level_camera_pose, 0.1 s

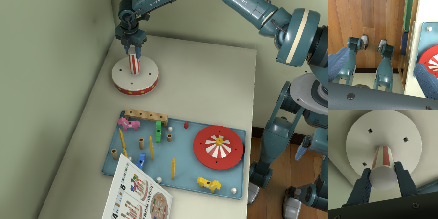R -131 938 942, 1 100 2, 88 0 -48, 39. L 420 810 392, 0 100 0, -91 0 40, 110. Base. Camera 1870, -1 82 58, 100 1 0
R467734485501600502588500452039 L605702348500600500409500540110 B500500500

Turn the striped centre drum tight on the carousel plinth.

R467734485500600503555502417029
